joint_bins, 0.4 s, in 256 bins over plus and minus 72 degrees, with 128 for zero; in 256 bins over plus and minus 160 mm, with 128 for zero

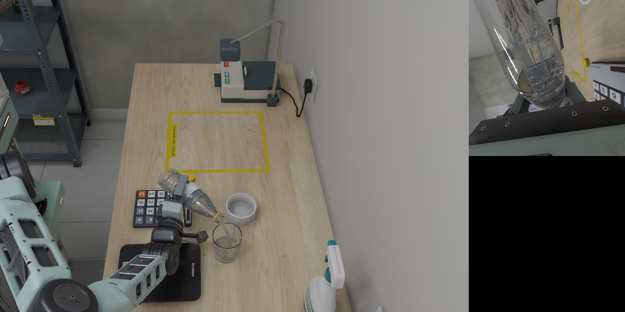R joints 63 81 51 126 55 37 103, 614 -4 139, 24 97 -1, 1 -1 -100, 58. Torso joints 797. Camera 661 -760 1107, 7 67 -74, 100 -6 5

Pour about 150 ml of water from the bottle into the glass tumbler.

128 128 128 128 128 129 129 125 128
